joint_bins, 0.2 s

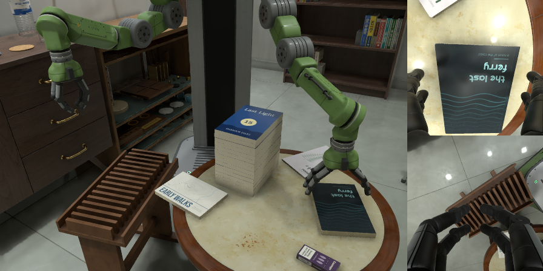R joints 28 -5 71 47 121 147 -45, 477 -409 729, 0 0 -100, -75 67 0, 15, tips 18 -16 146, 18 16 146, -18 15 147, -18 -15 147. L joints 24 23 18 38 26 -94 -83, 531 412 503, -1 4 -100, -4 100 4, 126, tips 19 86 140, 18 -85 140, -18 -85 140, -18 85 140. Torso joints 519. Base. Camera 1378 157 1150, -86 -15 -49, -15 99 -4

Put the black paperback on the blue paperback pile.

128 128 129 127 128 128 128 31 128 128 128 128 128 128 128 128 128 128 128 128 128 128 126 132 129 125 129 255 128 128 128 128 128 128 128 128 128 128 128 128 125 128 128 128
